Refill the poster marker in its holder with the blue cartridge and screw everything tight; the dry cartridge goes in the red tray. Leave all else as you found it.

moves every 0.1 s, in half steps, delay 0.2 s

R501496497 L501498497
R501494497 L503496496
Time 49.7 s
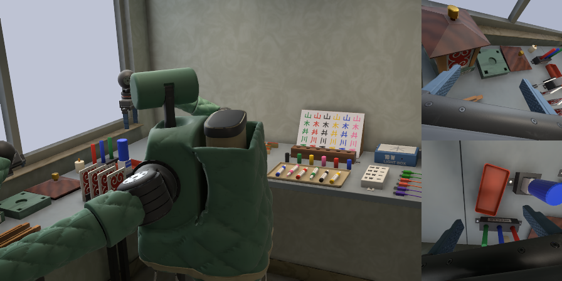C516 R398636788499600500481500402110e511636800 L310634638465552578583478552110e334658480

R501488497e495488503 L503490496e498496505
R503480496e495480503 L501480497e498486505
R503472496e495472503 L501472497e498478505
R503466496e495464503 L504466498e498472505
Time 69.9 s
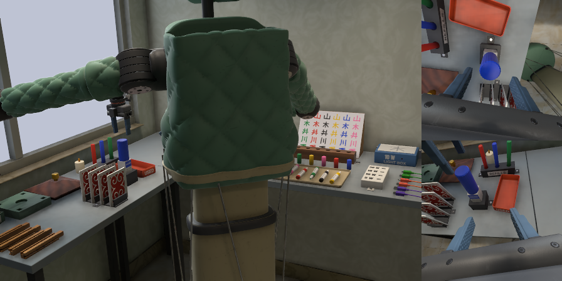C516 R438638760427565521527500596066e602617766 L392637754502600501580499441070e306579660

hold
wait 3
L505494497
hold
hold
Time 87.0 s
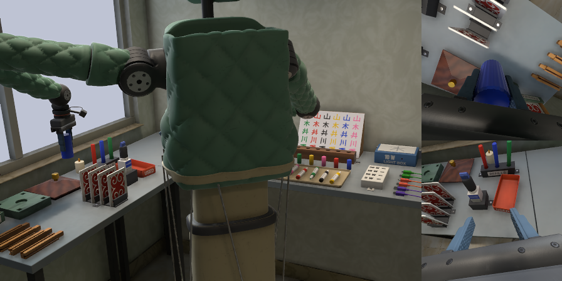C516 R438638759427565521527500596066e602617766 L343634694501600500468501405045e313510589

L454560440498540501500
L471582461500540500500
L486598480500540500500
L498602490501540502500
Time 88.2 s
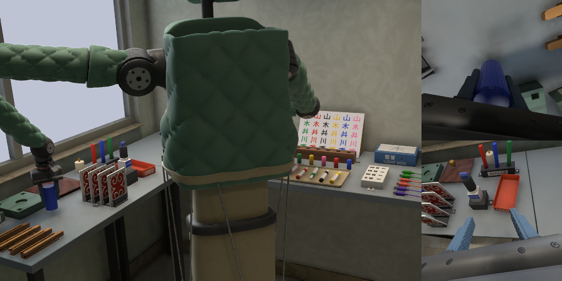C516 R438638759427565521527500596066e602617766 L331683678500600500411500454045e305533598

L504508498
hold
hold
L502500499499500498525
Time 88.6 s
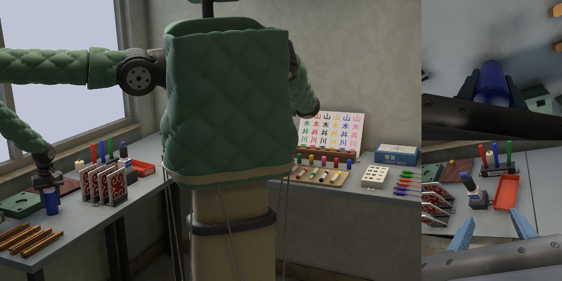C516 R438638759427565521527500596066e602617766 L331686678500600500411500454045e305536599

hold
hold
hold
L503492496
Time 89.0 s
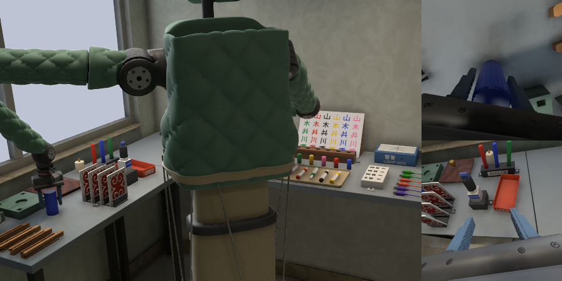C516 R438638759427565521527500596066e602617766 L331686678500600500411500454068e304536599

L503482496
L504464498
L502440499
L502420499
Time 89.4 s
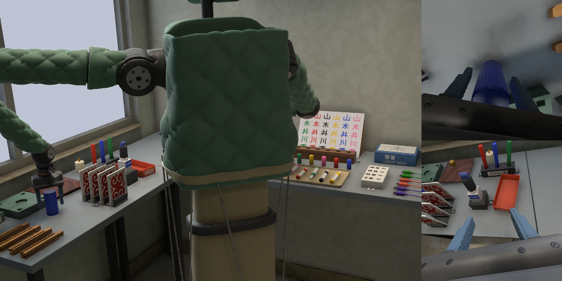C516 R438638759427565521527500596066e602617766 L331685678501600500411500454070e305535598

L502400499e519430480
L504394498e524428476
L504386498
L509392505
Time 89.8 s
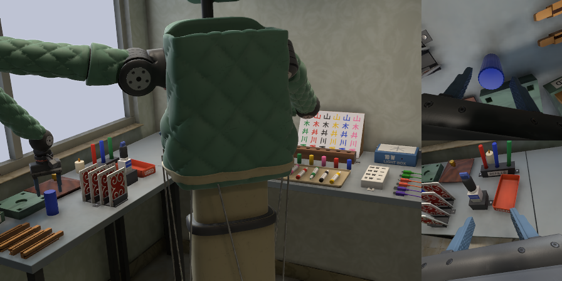C516 R438638759427565521527500596066e602617766 L331667678500600500411500454070e310517594

L519396522
L536412543
L551442562
L562468577500500500497
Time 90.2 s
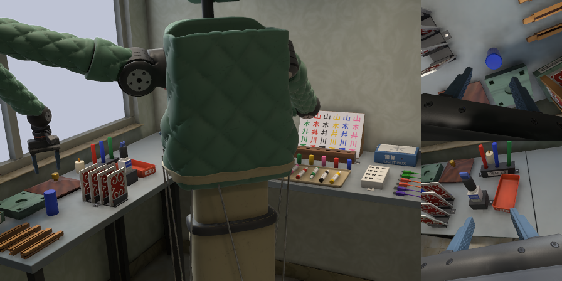C516 R438638759427565521527500596066e602617766 L334645681500600500411500454070e315504590

L567488581
L570496584
L569498582
L569496581
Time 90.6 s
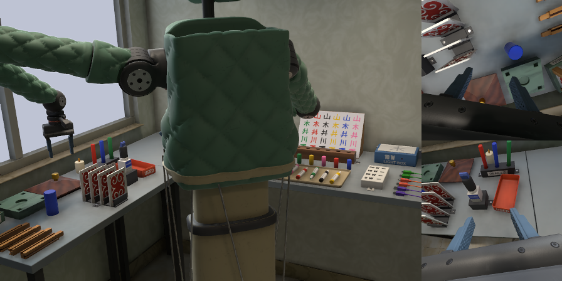C516 R438638760427565521527500596066e602617766 L346639698500600500411500454067e307524596

L565496573
L561496569500500500496
L557498566e504684569
L558498568
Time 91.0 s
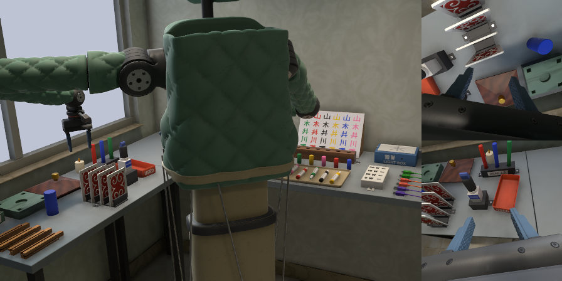C516 R438638759427565521527500596066e602617766 L360639714500600500411500454063e302559608

L560498571
L566498580503500501500
L572498583
L573496585501500502497
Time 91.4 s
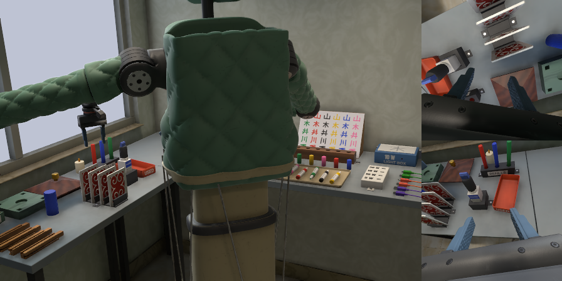C516 R438638759427565521527500596066e602617766 L370639727501600499411500454063e305585620

L569496581e544582623
L560498571e531538609
L547496553e521514583
L531496534e515506557
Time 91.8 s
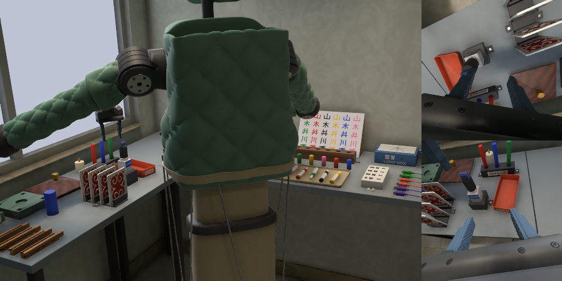C516 R438638760427565521527500596066e602617766 L385639746500600500411500454060e313608645

L519496518e510502535
Le504502518
L504498498
L502498499
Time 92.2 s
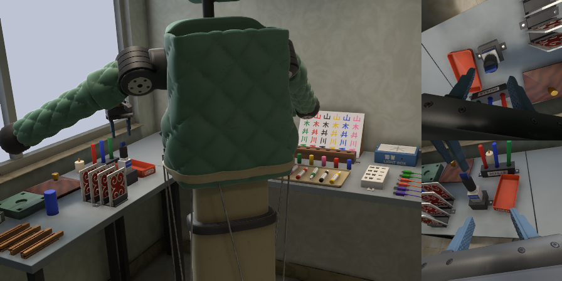C516 R438638759427565521527500596066e602617766 L392639754500600500411500454060e316609657

hold
hold
L504508498
L503522496
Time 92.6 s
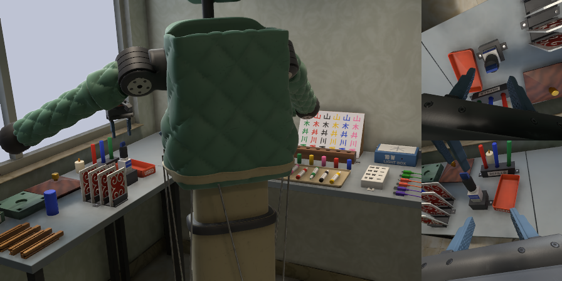C516 R438638760427565521527500596066e602617766 L392639755500600500411500454060e316609657

L503544496
L504562498
L504570498
L502566499
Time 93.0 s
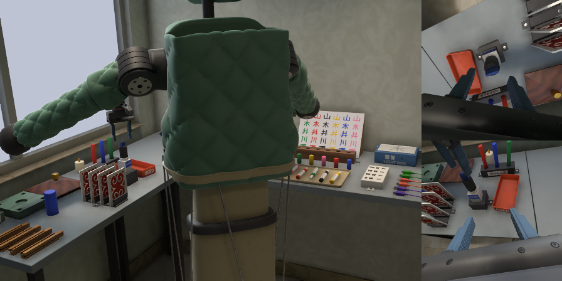C516 R438638760427565521527500596066e602617766 L392644754500600500411500454060e317611656

L504548498
L504530498
L504512498
hold
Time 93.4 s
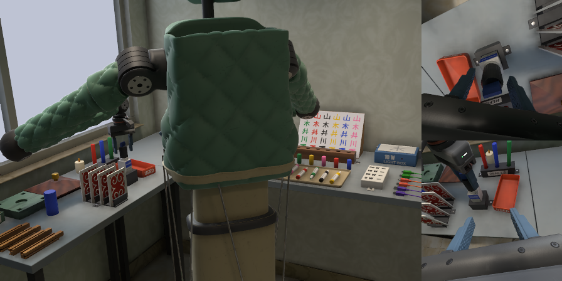C516 R438638760427565521527500596066e602617766 L392659754500600500411500454060e318615653

hold
L502496499500500500460
L501496497500500500460
L501496497500500500460
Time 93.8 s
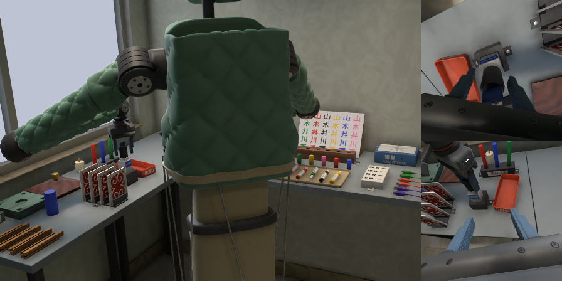C516 R438638759427565521527500596066e602617766 L392660754500600500411500454060e319616653

L504498498500500500461
hold
hold
L504498498500488500500
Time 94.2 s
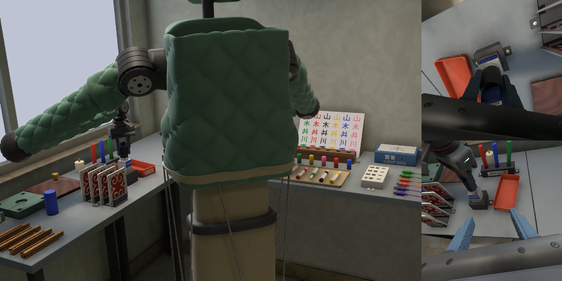C516 R438638759427565521527500596066e602617766 L392660754500600500411500454034e319616653

L502496499500466500500
L504496498502440499500
L504496498502418499500
L504496498500404500500
L504498498500396500500e524536500
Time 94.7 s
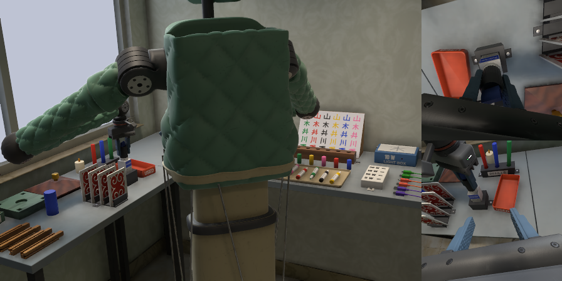C516 R438638760427565521527500596066e602617766 L392660754500600500429500430034e320619652

L504498498502396499500
L504496498502400499500
L504496498500402500500
L504498498500398500500
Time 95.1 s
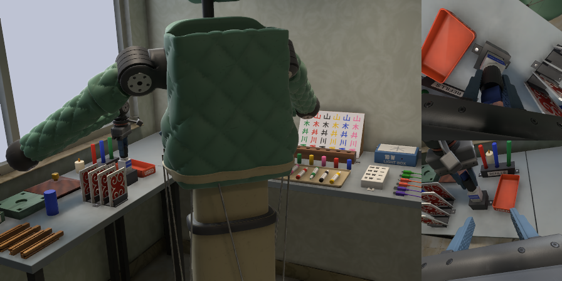C516 R438638760427565521527500596066e602617766 L392660754500600500487500401034e324625650

L502498499500412500500e531542501
L504496498500432500500
L504496498500454500525
L504498498500476500500
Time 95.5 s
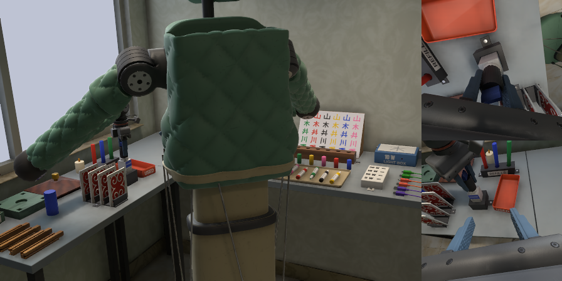C516 R438638760427565521527500596066e602617766 L392660755500600500559500419034e331635648

L503498496499492498500
hold
L502496499
hold
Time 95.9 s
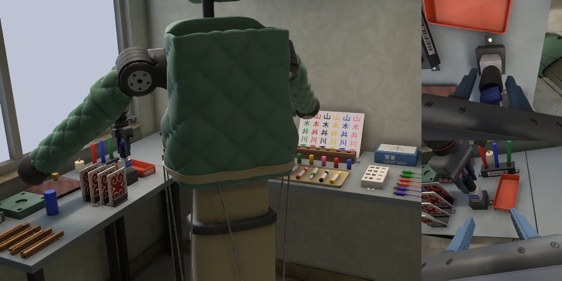C516 R438638759427565521527500596066e602617766 L392660754500600500571500430059e332637648

hold
hold
hold
L501496497501524502500
L501496497501552502500
